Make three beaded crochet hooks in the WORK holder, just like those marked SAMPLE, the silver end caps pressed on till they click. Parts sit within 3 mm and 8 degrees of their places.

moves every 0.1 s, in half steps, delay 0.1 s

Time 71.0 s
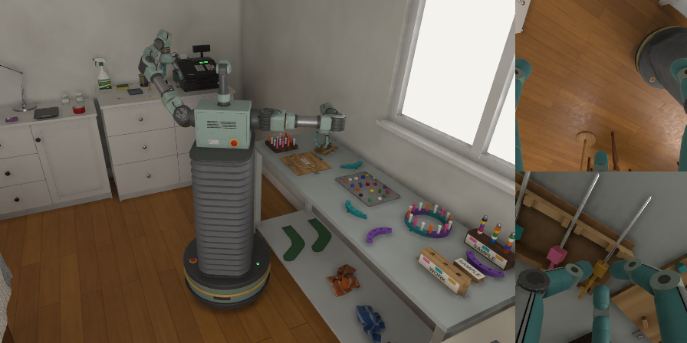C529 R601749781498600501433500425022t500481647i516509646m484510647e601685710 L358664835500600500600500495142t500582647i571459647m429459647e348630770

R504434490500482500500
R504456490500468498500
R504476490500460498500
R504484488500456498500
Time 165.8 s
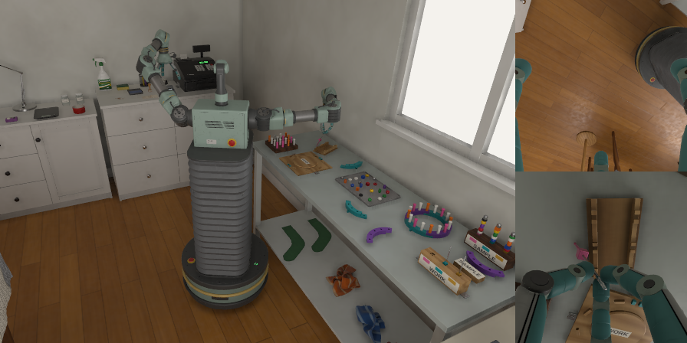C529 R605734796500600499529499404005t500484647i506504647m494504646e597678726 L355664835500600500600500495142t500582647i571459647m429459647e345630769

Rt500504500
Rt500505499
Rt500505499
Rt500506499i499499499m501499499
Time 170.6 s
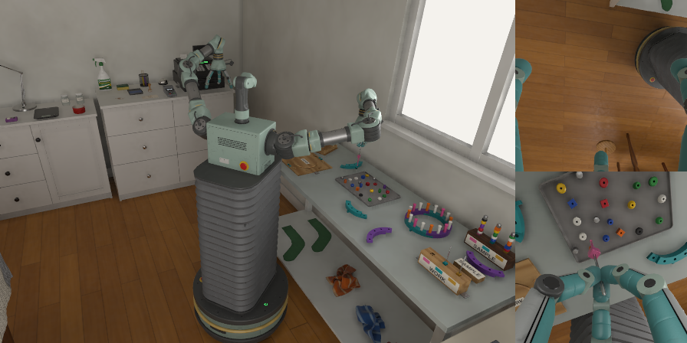C529 R638706676499599487456488411000t500493646i507503646m492505647e624661616 L451663797500600500588500452142t500582647i571459647m429459647e412629742

B462453447
R491494514 B465458452
B471465459
B478473468
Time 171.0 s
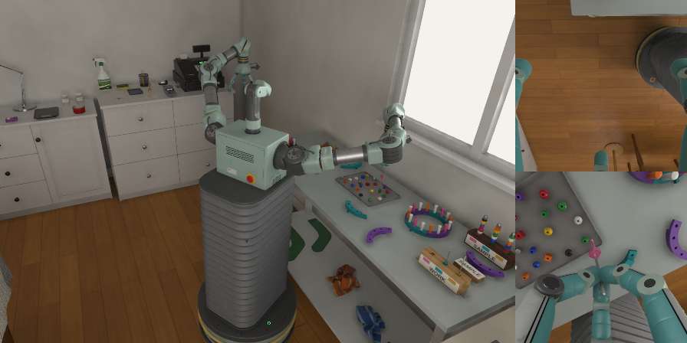C529 R650706636497599487445488418000t500493646i507503646m492505647e627661583 L480664779500600500581500441142t500582647i571459647m429459647e433630733

B487483480
B494492491
B496490491
B493479481
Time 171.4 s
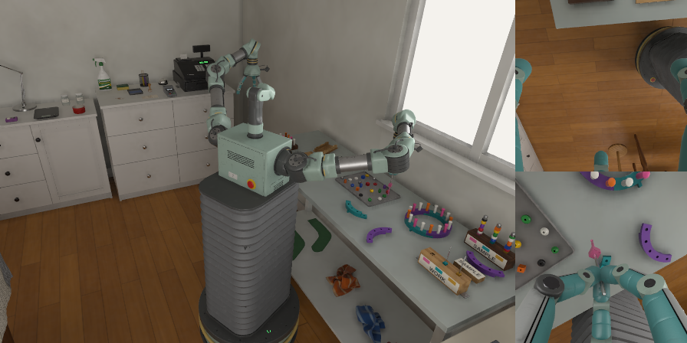C529 R652706619497599487440488421000t500493646i507503646m492505647e628660563 L491665773500600499577499437142t500582647i571459647m429459647e445630725

B488466468
R509504476503502500500 B483455458
B479446451
B478442448
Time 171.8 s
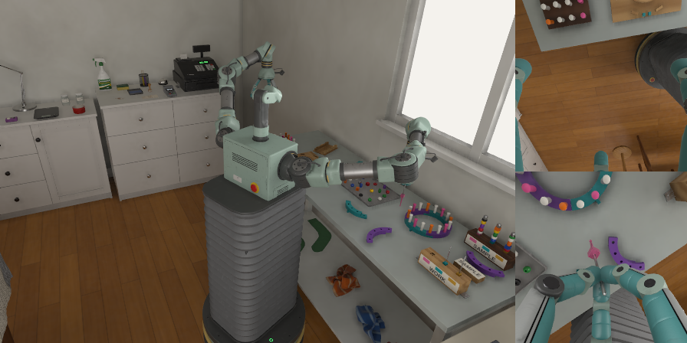C529 R661706589496599487432487428000t500493646i507503646m492505647e629661540 L515664758500600499571499429142t500582647i571459647m429459647e460629718

B478444448
B480449452
B483457458
B487467468
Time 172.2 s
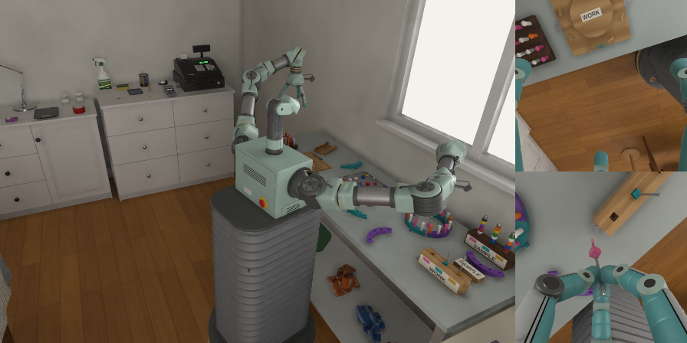C529 R668706541494599489422488439000t500493646i507503646m492505647e629661498 L550664729500600500559500420142t500582647i571459647m429459647e489630699

B492479480
B497491492
hold
hold
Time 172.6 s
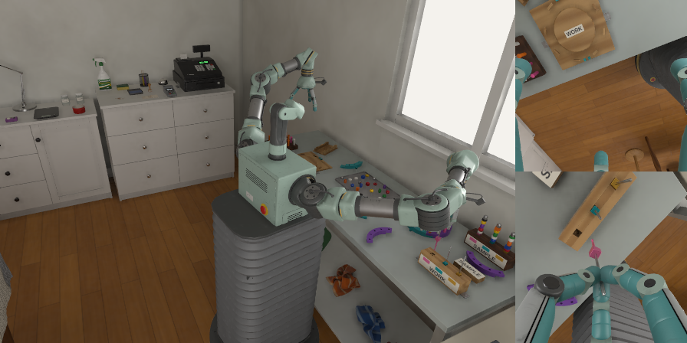C529 R668706526493599489419488443000t500493646i507503646m492505647e627661480 L559664720500600500555500417142t500582647i571459647m429459647e500630690

hold
hold
hold
hold
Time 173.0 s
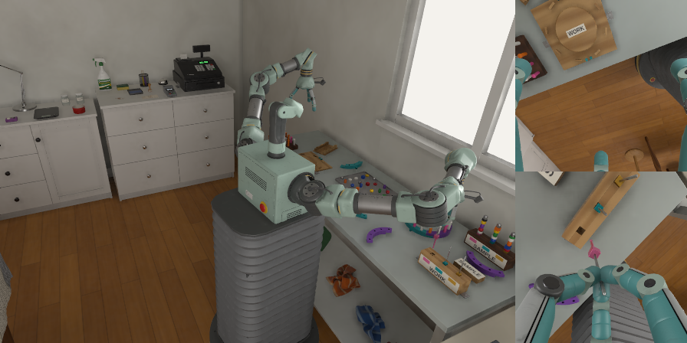C529 R668706526493599488419488443000t500493646i507503646m492505647e627661480 L559664720500600500555500417142t500582647i571459647m429459647e500629690

hold
hold
hold
hold
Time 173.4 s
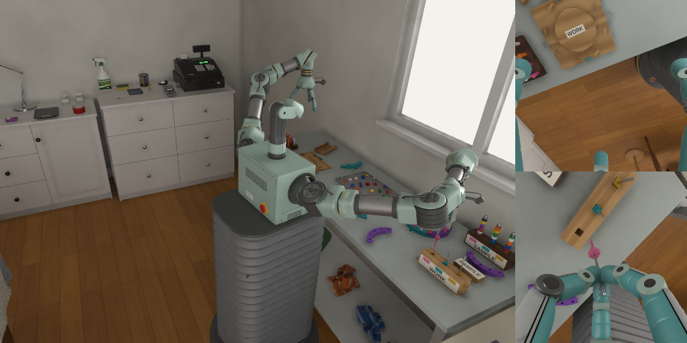C529 R668706526493599489419488443000t500493646i507503646m492505647e627661480 L559664720500600500555500417142t500582647i571459647m429459647e500630690

hold
R498498499
R502508504500506500500
R508518513497512500500
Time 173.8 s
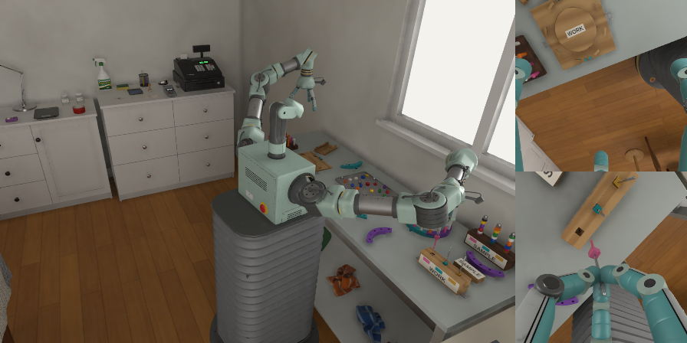C529 R668706526493599489419488443000t500493646i507503646m492505647e627661480 L559664720500600500555500417142t500582647i571459647m429459647e500630690

R513528520497520500500
R515532524497522500500
R513530520497520500500
R509522514498516499500
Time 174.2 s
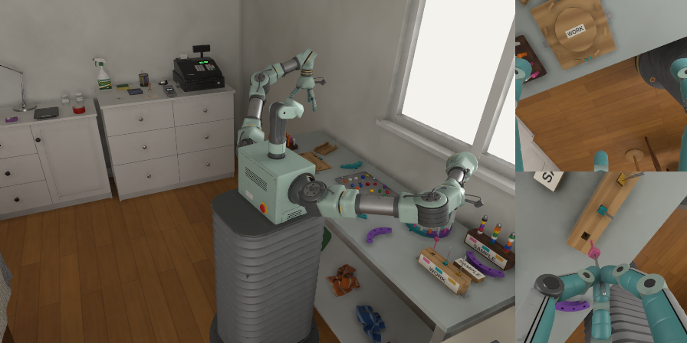C529 R670711530491599488413486453000t500493646i507503646m492505647e629663483 L559664720500600500555500417142t500582647i571459647m429459647e500630690

hold
R500502503
hold
hold
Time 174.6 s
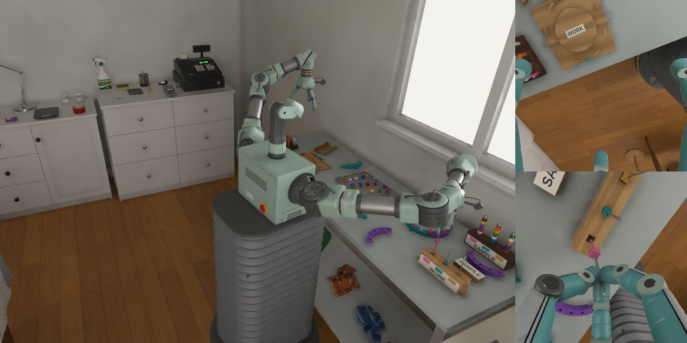C529 R672714531491599488411487457000t500493646i507503646m492505647e631664485 L559664720500600500555500417142t500582647i571459647m429459647e500630690

hold
R497510500499502502500
R497520500
R496528499
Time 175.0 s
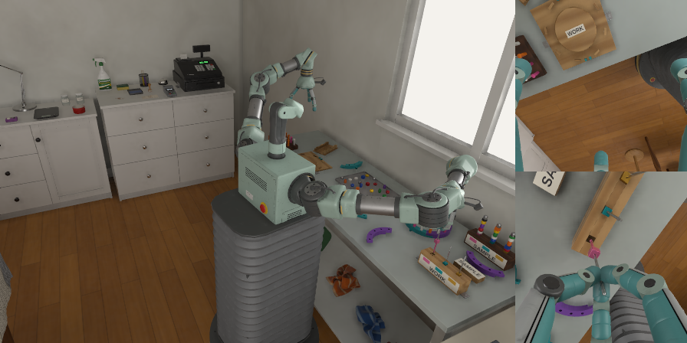C529 R672715531491599487410486458000t500493646i507503646m492505647e631665485 L559664720500600500555500417142t500582647i571459647m429459647e500630690

R496526499
hold
R497506500
hold
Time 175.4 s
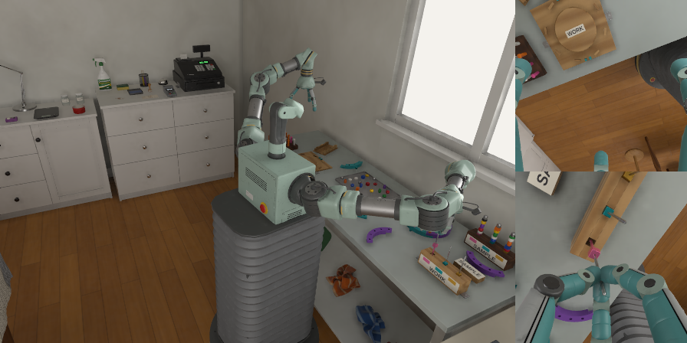C529 R671719531490599487410486458000t500493646i507503646m492505647e631667485 L559664720500600500555500417142t500582647i571459647m429459647e500630690

hold
hold
R498506499
R498518499502500501500
R498528499
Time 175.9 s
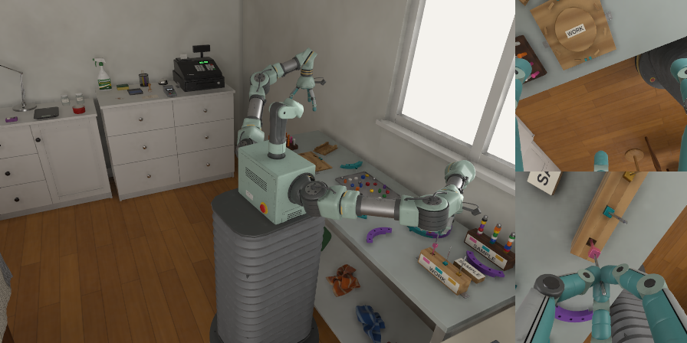C529 R671720531490599487410486458000t500493646i507503646m492505647e631667485 L559664720500600500555500417142t500582647i571459647m429459647e500630690

R498532499
R498530499501498498500
R498522499
hold
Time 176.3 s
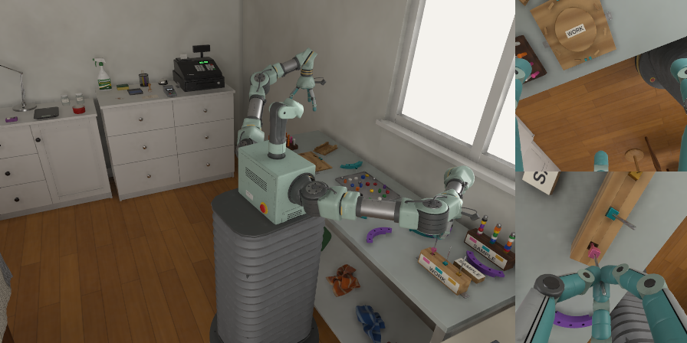C529 R672726531490599488410485458000t500493646i507503646m492505647e632670484 L559664720500600500555500417142t500582647i571459647m429459647e500630690

hold
hold
R497506500
R496512499499502502500
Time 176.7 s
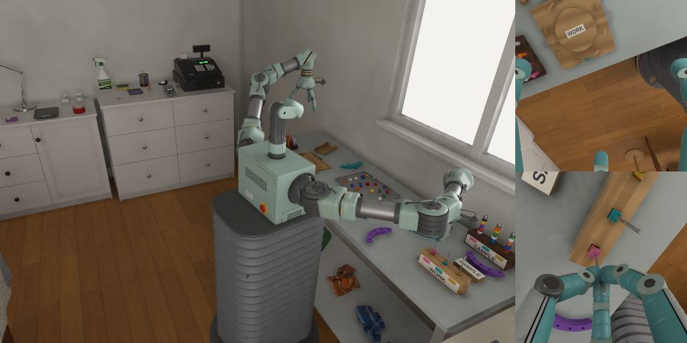C529 R672727531490599488411486457000t500493646i507503646m492505647e632672484 L559664720500600500555500417142t500582647i571459647m429459647e500630690

R496518499
R497516500
R497510500
hold
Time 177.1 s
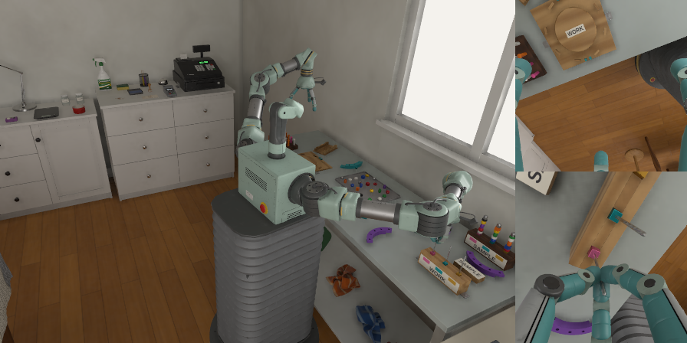C529 R671730531489599488410485458000t500493646i507503646m492505647e632673484 L559664720500600500555500417142t500582647i571459647m429459647e500630690

hold
hold
Rt500496502i497502500
Ri498502500m503500499
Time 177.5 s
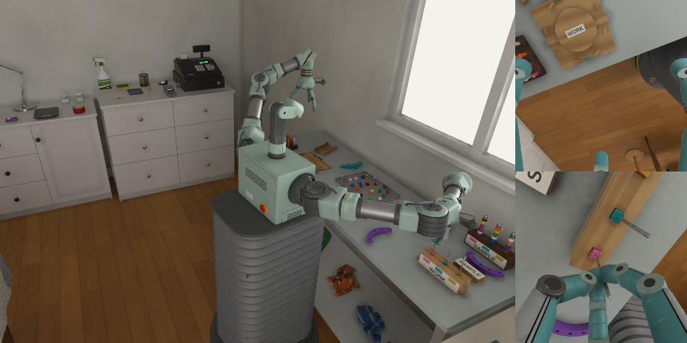C529 R672731531489599488410485458000t500496645i507502646m492500646e632673484 L559664720500600500555500417142t500582647i571459647m429459647e500630690

Rt500498500i501502500m501502500
Rt500499499i502501500m499503500
Rt500497499i503502500m497504500
Rt500494500i505503500m495505500
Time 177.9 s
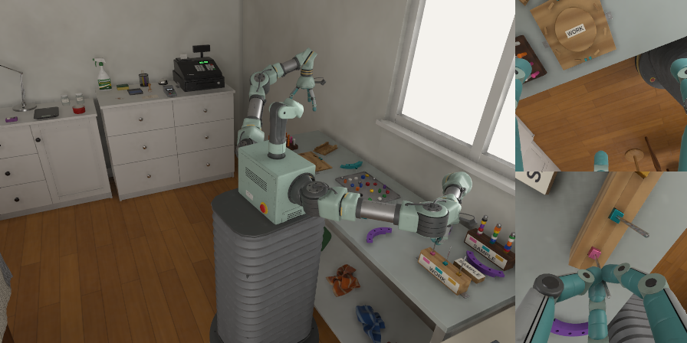C529 R671731531489599488410485458001t500493645i508504646m491500646e632673484 L559664720500600500555500417142t500582647i571459647m429459647e500630690

Rt500487500i510506500m490508500
Rt500488501i509506500m491508500
Rt500491501m494506500
Rt500496501
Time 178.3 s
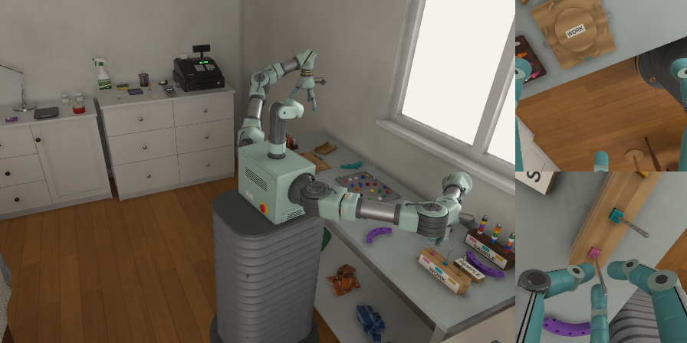C529 R671731531489599488410485458021t500482645i516509646m483508646e632673484 L559664720500600500555500417142t500582647i571459647m429459647e500630690

Rm500501501
hold
Rt500501500i499500500m501500500
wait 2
R498494499
R498478499
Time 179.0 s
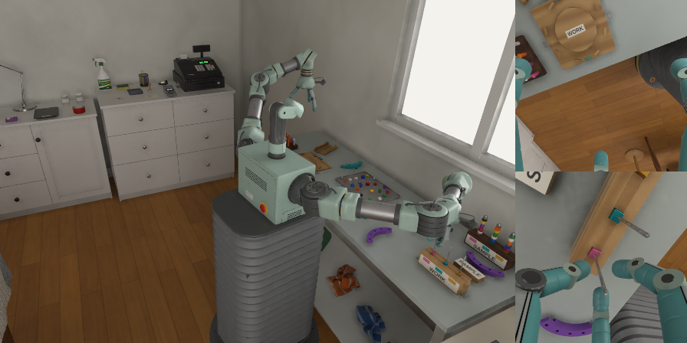C529 R671731531489599488410485458027t500479646i518511646m481511646e632673484 L559664720500600500555500417142t500582647i571459647m429459647e500630690

R499458502
R496434515501500498500
R494424535
R490454570506500495500
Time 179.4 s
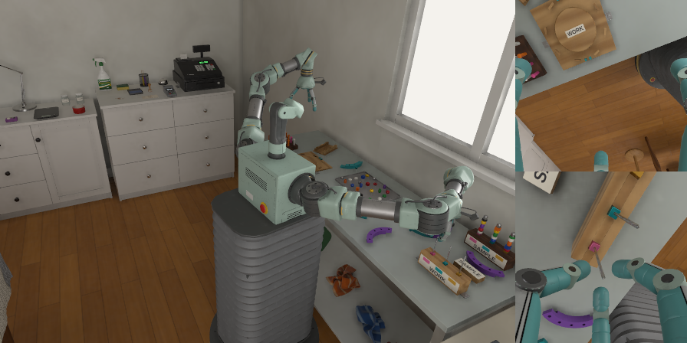C529 R671724533490599488410486458027t500479646i518511646m481511646e632670485 L559664720500600500555500417142t500582647i571459647m429459647e500630690

R488498600510498493500
R486538616512498491500
R488554620512500491500
R487556615512500491500
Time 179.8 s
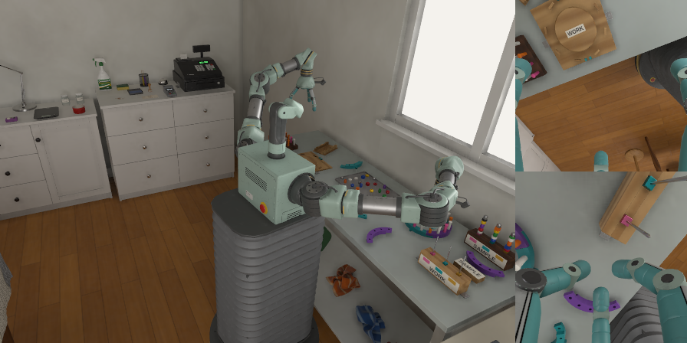C529 R670724550494600493410492457027t500479646i518511646m481511646e635670493 L559664720500600500555500417142t500582647i571459647m429459647e500630690

R486552606512500491500
R488540583510500493500
R491528558506500495500
R495514531
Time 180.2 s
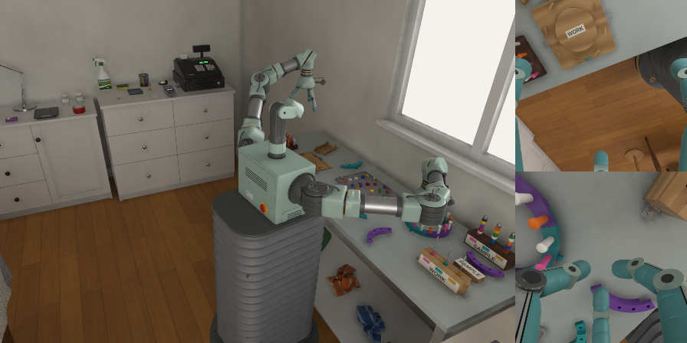C529 R668733569499600499410499457027t500479646i518511646m481511646e640677505 L559664720500600500555500417142t500582647i571459647m429459647e500630690

hold
hold
hold
hold
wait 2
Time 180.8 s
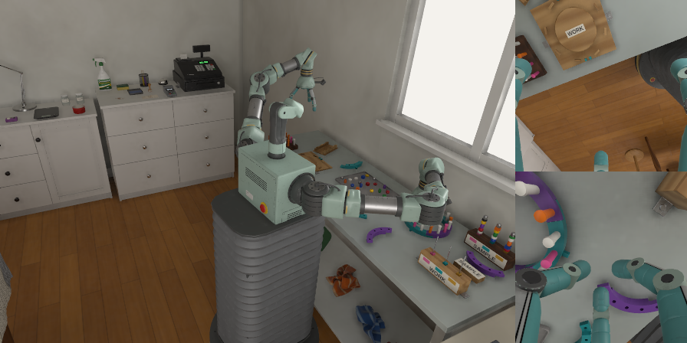C529 R668734571499600500410499457027t500479646i518511646m481511646e640678506 L559664720500600500555500417142t500582647i571459647m429459647e500630690

R500498497
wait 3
B500500501
B502502507
B505505518
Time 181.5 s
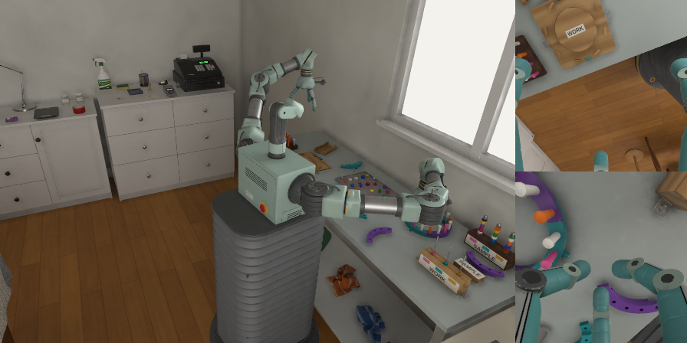C529 R668734571499600500410499456027t500479646i518511646m481511646e640678507 L559664720500600500556500417142t500582647i571459647m429459647e499630690

B508508531
B510511543
B513514554
B515517563
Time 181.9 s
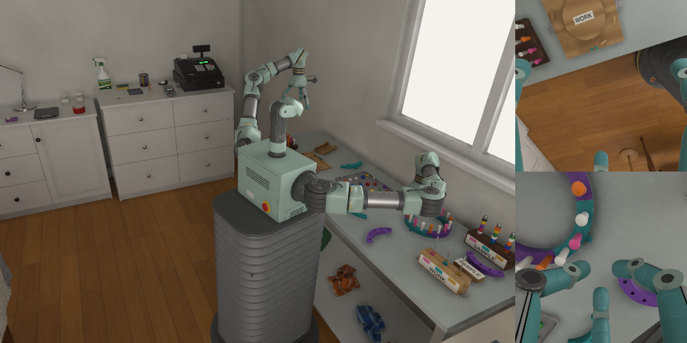C529 R668734587499600500414499449027t500479646i518511646m481511646e645678521 L547664727500600500562500422142t500582647i571459647m429459647e490630692

B517519570
B517520574
B518520576
B518520576
